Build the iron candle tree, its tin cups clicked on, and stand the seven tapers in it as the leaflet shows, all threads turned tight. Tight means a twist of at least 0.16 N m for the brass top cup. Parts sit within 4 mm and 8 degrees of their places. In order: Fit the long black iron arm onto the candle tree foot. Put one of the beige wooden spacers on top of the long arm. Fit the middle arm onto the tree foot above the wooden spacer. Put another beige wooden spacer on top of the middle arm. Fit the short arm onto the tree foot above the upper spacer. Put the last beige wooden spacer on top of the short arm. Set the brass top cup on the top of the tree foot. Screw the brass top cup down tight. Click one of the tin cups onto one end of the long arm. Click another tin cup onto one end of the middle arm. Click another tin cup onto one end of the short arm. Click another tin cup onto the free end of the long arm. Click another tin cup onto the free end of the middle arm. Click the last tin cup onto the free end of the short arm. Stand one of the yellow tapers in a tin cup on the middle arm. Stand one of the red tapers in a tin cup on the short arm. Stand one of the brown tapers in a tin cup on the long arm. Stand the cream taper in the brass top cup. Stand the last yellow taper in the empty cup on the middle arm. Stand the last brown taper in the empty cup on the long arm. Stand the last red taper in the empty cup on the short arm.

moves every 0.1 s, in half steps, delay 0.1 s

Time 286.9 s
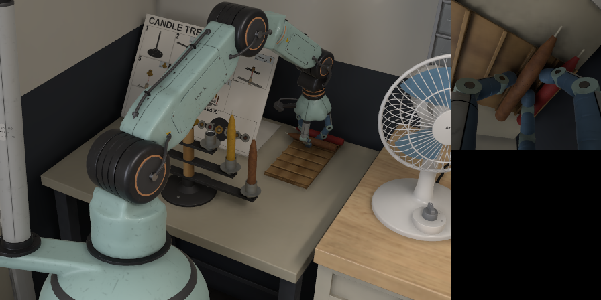C533 R566755655507599512549486586027t500478646i524514647m489510648e511647592

Rm506492498
Rm507492498
Rt500502499i495497498m507492495
Rt500505499i492495497m509490493
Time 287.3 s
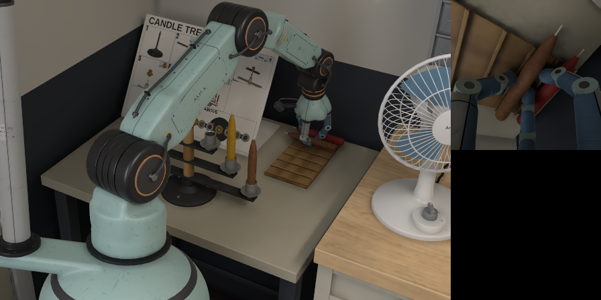C533 R566755655507599512549486586026t500478646i524514647m491510649e511647592

hold
Rt500506499i494496498m509490494
Rt500506498i495497498m509489493
Rt500507497m510488492
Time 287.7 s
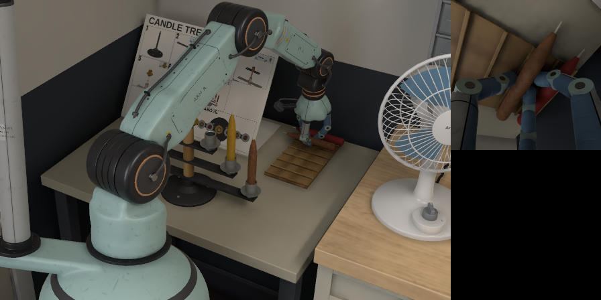C533 R566755655507599512549486586019t500479646i517510644m494509647e511647592

hold
R498490500t500509496i497498498m509486492
R498464500t500510496i496497498m509485492
R497434490502504502500i495497498m510487492
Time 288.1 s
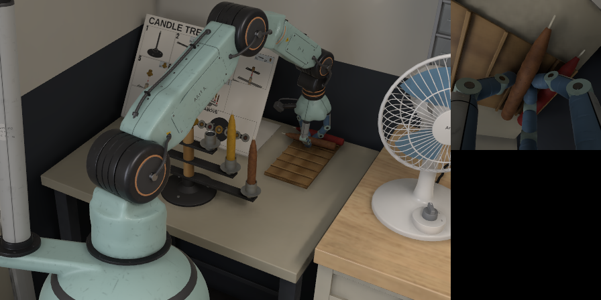C533 R566755655507599512549486586016t500478646i514508643m497509646e511647592

R493414472506510503500
R482410458511516505500
R469412449515520507500m507487493
R455416450519526508500
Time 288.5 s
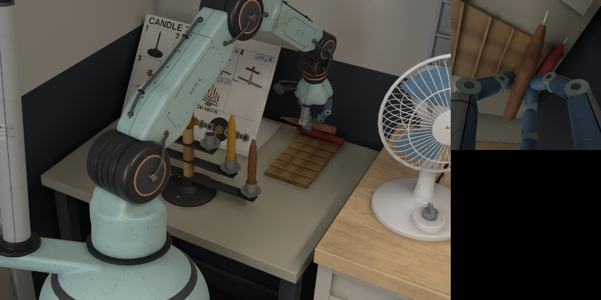C533 R564738650506598516555483582014t500478646i512507642m499509645e507633585

R446424455521528508500
R435430466521528508500
R426438481521528508500
R421446495523528506500
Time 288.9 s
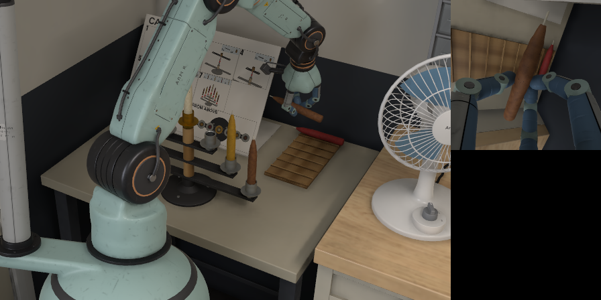C533 R552721641506595531571474565014t500478646i512507642m499509645e494614571

R416450508523528506500
R413456514523528508500
R412462520525528508500
R410466527525528508500
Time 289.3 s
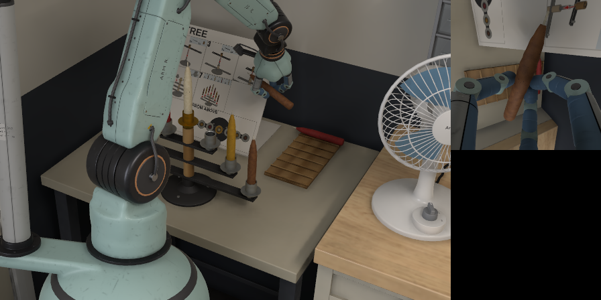C533 R534710642510589545584468543014t500478646i512507642m499509645e480604560

R406470531525526508500
R408476531525526506500m506487494
R408480531527526506500
R408484531527526506500
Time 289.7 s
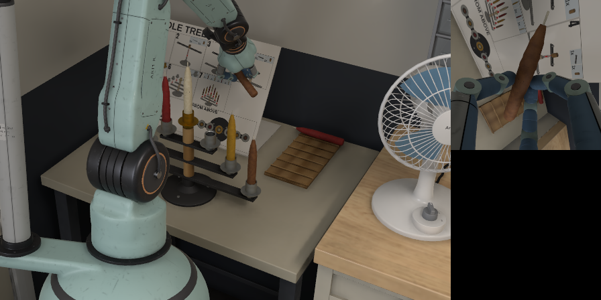C533 R514703649518580558592466518014t500478646i512507642m499509645e469599552

R408488529525526506500
R408492523527526506500
R409494517526526504500
R410498508526526504500
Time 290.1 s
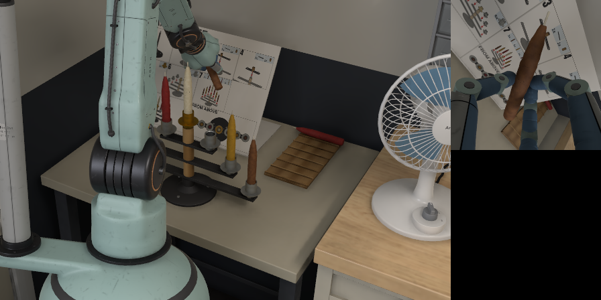C533 R497701654527570566594468496014t500478646i512507642m499509645e465598550

R414504500526526504500m506486493
R419508492528524501500
R422512481528524501500
R429518473526524500500
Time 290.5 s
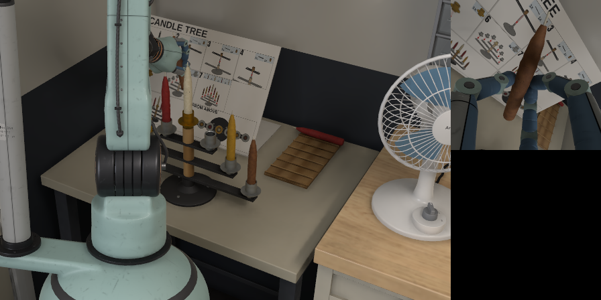C533 R476700655542554573591474468014t500478646i512507642m499508645e461599554

R434522464528524499500
R438526456528524497500
R441528447530522495500
R448528437531520493500m505486494
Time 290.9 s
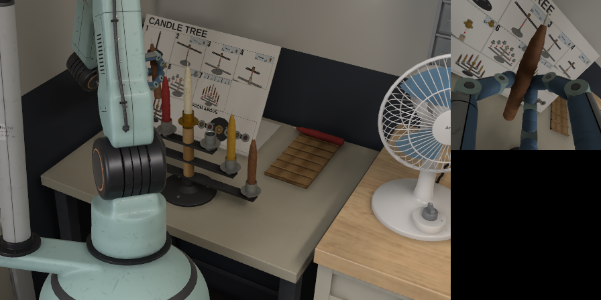C533 R462704647555538574583482447014t500478646i512507642m499508645e451604565

R453530430533518491500
R459530426533514491500
R465532423531512491500
R476528432527510491500
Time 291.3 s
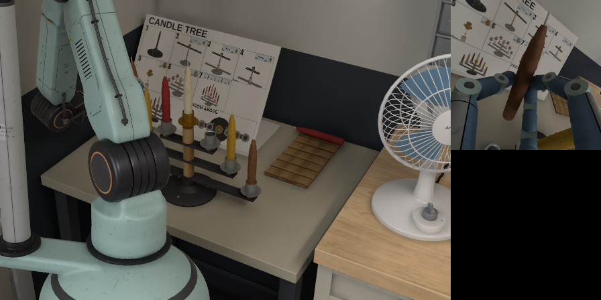C533 R451710632566516573575492434014t500477646i512507642m499508645e431615576

R485522445521508492500
R495514466514506495500
R501506486
hold
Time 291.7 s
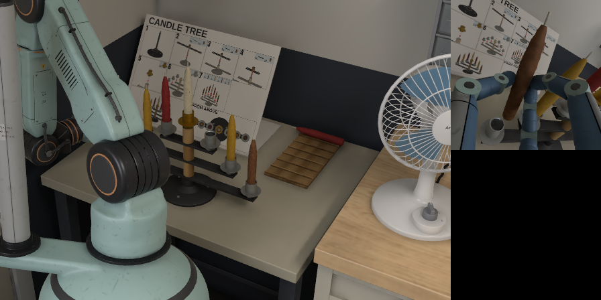C533 R447713620570500571571500430014t500477646i512507642m499508645e416627580

R500500502500500500500
R500500502
hold
R502504500502500504500
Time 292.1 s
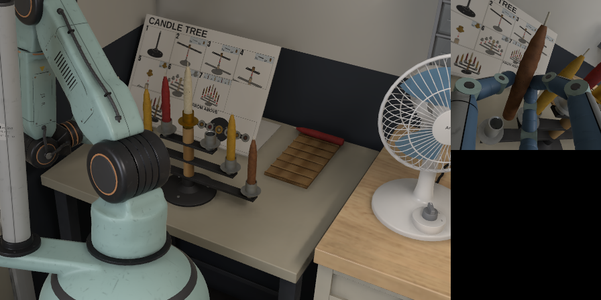C533 R447714620570500571571500430014t500477646i512507642m499508645e416627580

R504512502505500510500
R504518502507500515500
R506520503510500519500
R506518501508500517500t500512495m504485494
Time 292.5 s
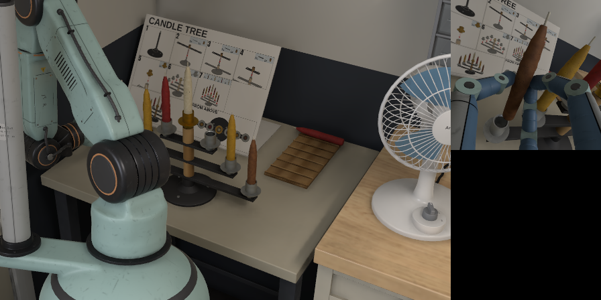C533 R448717620570503571571509430014t500477646i512507642m499508645e415628581

R504514502505500514500
R502514502503500508500
R500514500
R500514500
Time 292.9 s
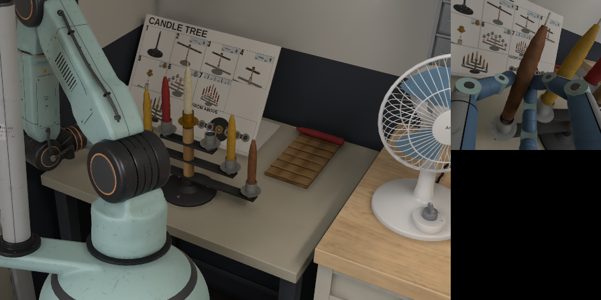C533 R449720620570506571570518430013t500477646i512507642m498508645e416630582

R500514500
R500512500
hold
hold
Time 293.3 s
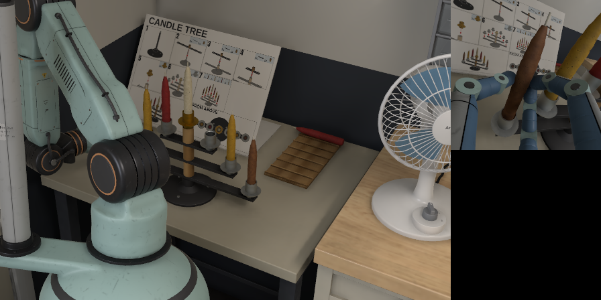C533 R449723620570506571570518430013t500477646i512507642m498508645e414632584

hold
R500508500
R500518500
R500520500
R500518500t500509496i499498499m505493496
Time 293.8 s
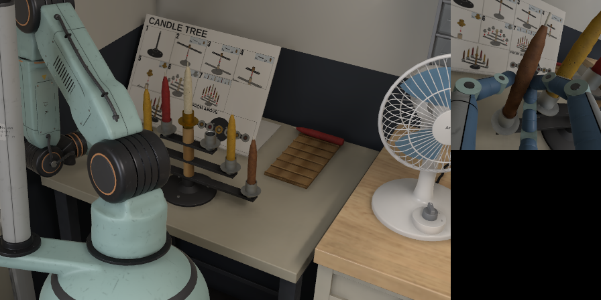C533 R449725620570506571570518430013t500477646i512507642m498508645e413634585

R500510500t500503499i500499500m501496499
Rt500499500i501501500m499500500
Rt500497500i503502500m497501500
Rt500495500i504503500m495502500
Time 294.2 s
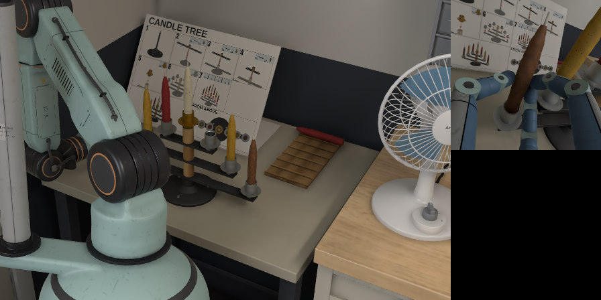C533 R449727620570506571570518430015t500476647i512507643m498509646e412637586

Rt500491500i509505502m478509500
Rt500492500i509505503m474508500
Rt500498500i508504503m481505501
R498500496t500503500m492500501
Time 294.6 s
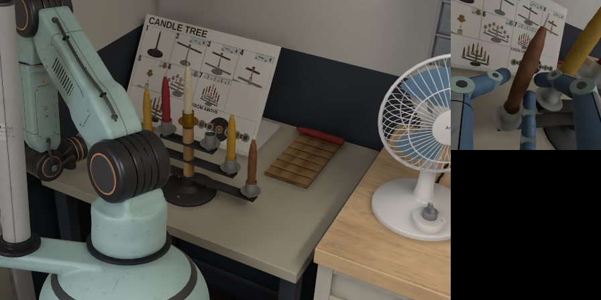C533 R449727620570506571570518430035t500468647i519511644m483515646e412637586

R480498480i503502502
R462498461
R447496447
R442496441
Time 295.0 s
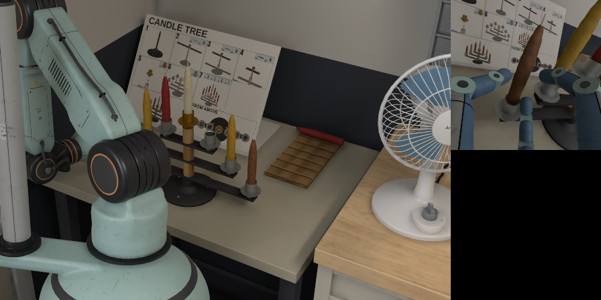C533 R445727616570506572570518431042t500471647i524514646m475515646e408637582

R444496443
R453496452500500500500t500495500i505502500m496502500
R472496481500498498500
R493494513500494496500i504502500
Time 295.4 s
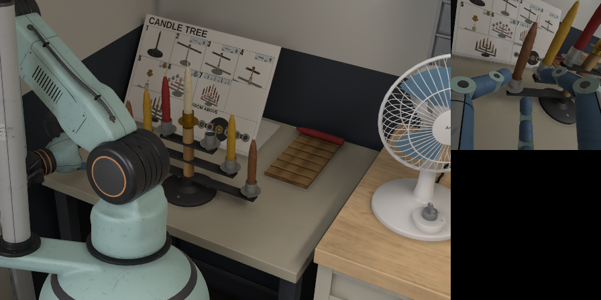C533 R433726604569506572570518431043t500470647i525515647m474515646e398636570

R505492530499492494500
R507492533497492494500
R505490536497490494500
R506488542495488494500
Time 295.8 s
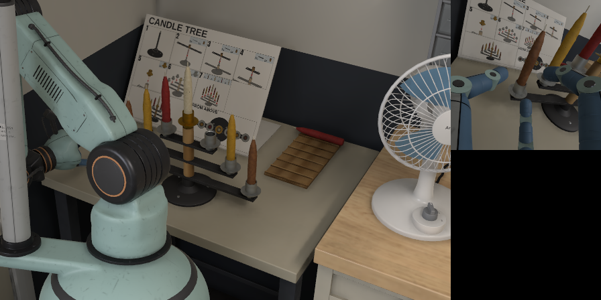C533 R433724609566504575574514434051t500466647i529517647m471517647e400635573

R506482560491486493500
R507474576489482493500
R508462590484478496500
R511452593478478496500
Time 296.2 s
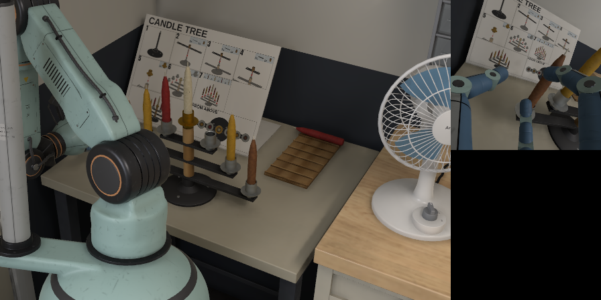C533 R434720621558505581581507442051t500466647i529517647m471517647e409631578

R519444593476478496500
R526442586474478498500
R537446575470478497500
R550450566468476497500
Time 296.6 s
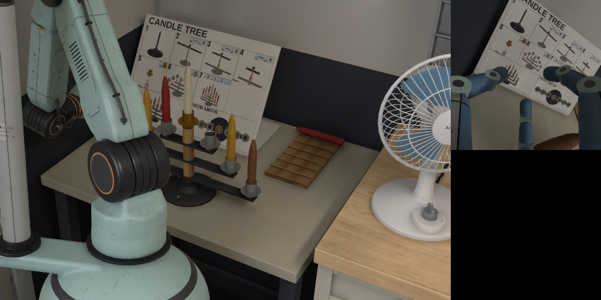C533 R437710641546520587589496454051t500466647i529517647m471517647e432614575

R563458550470478497500
R570466538470480497500
R575474525467480495500
R580480513467478495500
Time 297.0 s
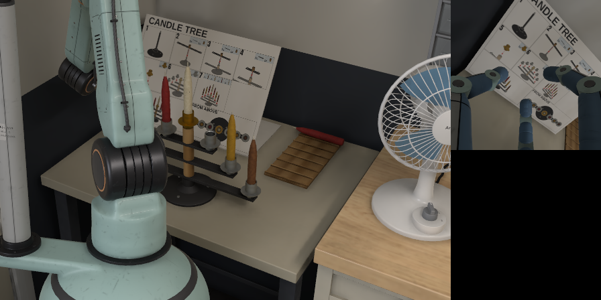C533 R450702653533540586594484471051t500466647i529517647m471517647e453602561

R587484502469480495500
R588490494469480493500
R587496488469480493500
R593500485469480491500
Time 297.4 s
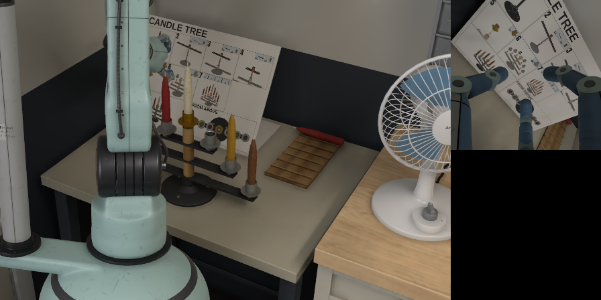C533 R468699654523558578596475491051t500466647i529517647m471517647e462597548

R599504483469482491500
R603510480471482491500
R603514480473482488500
R606518478473480488500
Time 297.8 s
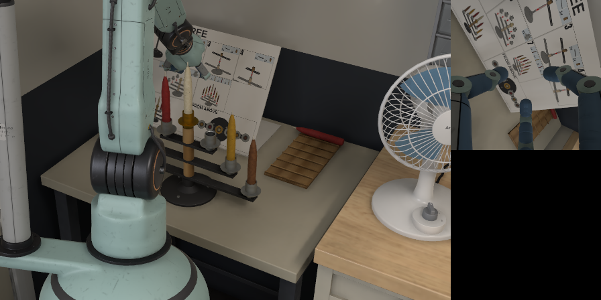C533 R489700650516573566594469511051t500466647i529517647m471517647e464596544

R607522480473480492500
R609522480473482492500
R605524482475482492500
R603528486477480492500
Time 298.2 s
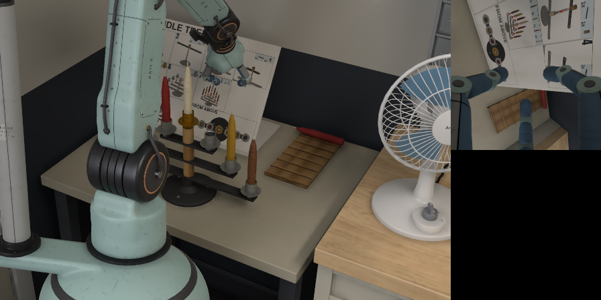C533 R511704645512584553589468532051t500466647i529517647m471517647e469599551

R602532492477478492500
R602536498477476494500
R601542507477474494500
R594548515479474494500
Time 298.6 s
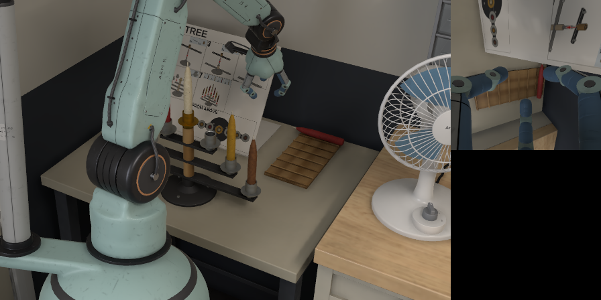C533 R534711643507592539581472552051t500466647i529517647m471517647e482605563

R589552526481474494500
R584556536481474494500
R575558547483476494500
R567560552485478493500
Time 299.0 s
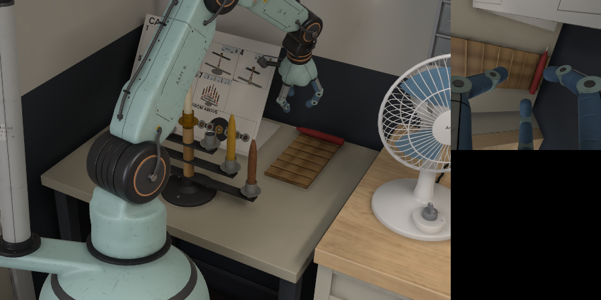C533 R554723647504597525567479571051t500466647i529517647m471517647e498620577

R559558555487478491500
R553556555487480491500
R539544547491486493500
R525532534493490495500
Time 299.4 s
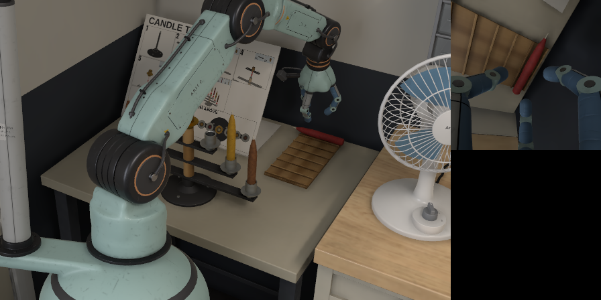C533 R567736658505599515553485584051t500466647i529517647m471517647e510641589

R512516519
hold
R500498502502500498500
hold
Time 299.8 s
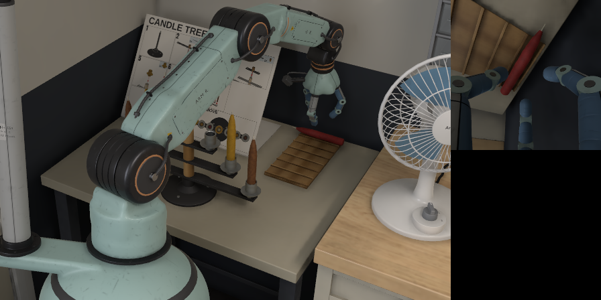C533 R571740663506599512549487586051t500466647i529517647m471517647e513650593

hold
R498524498
R496548498
R496556498
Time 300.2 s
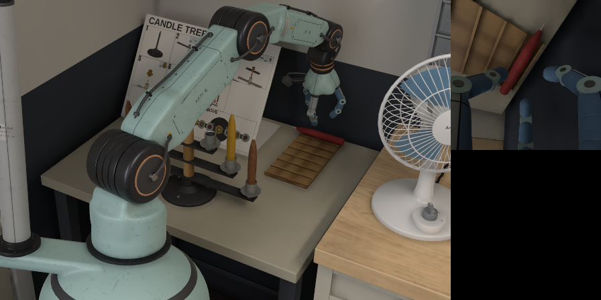C533 R571742663507599512549486586051t500466647i529517647m471517647e512650593

R498554498
R498546498
R500532500
R500516500
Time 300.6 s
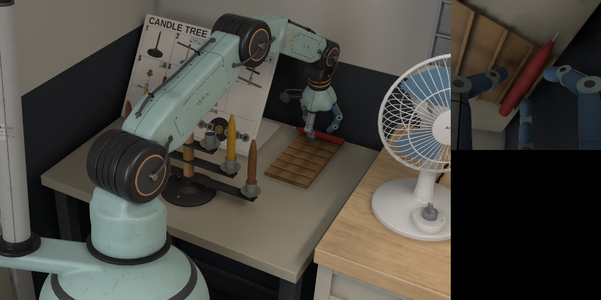C533 R570753662507599512549486586051t500466647i529517647m471517647e513655595

R500506500
Rt500504500i495497500m504498500
hold
Rm504498500
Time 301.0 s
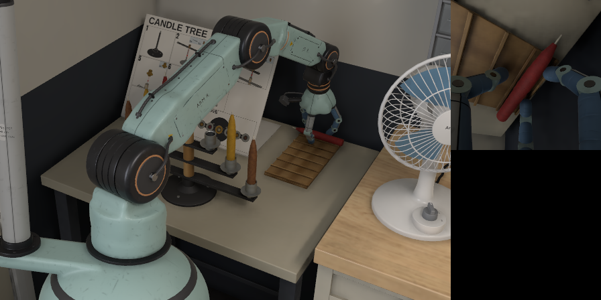C533 R570755662507599512549486586050t500467646i529516647m471517647e514656595

Rt500504501i495497500m504497500
Ri495497500m504497500
Rt500504501i499500500m504497500
Rt500505500m505497500
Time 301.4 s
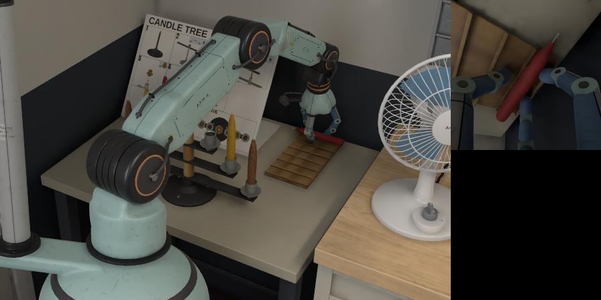C533 R570755662507599512549486586040t500472646i524514647m476514647e514656595

Rt500505500m505497500
Rt500505500m505497500
Rt500504500m505496499
Rt500504500m506495499
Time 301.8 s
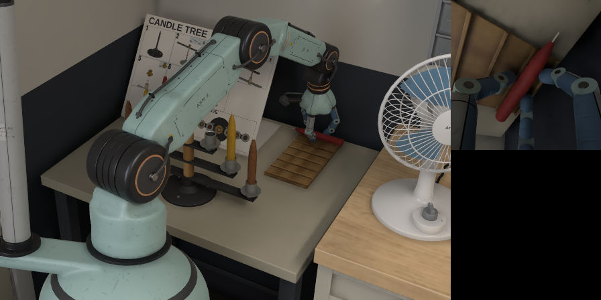C533 R570755662507599512548486586034t500477646i524514647m479513647e514656595

Rt500504500m501498499
Rt500502499i495497498m505495497
Rt500504498i492495497m507493496
hold
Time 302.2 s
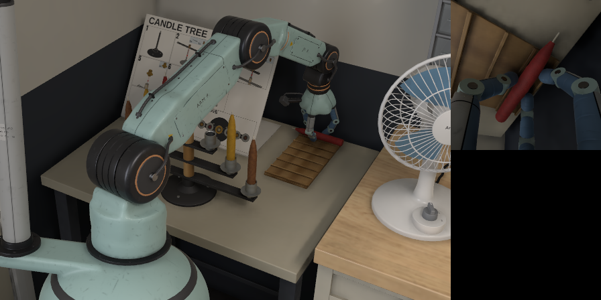C533 R570755662507599512548486586030t500480647i523514647m482513647e514656595

Rt500506498i494496498m507493497
Rt500507497i495496498m507493497
Rt500508497i495495498
Rt500509496i495494497m507492496
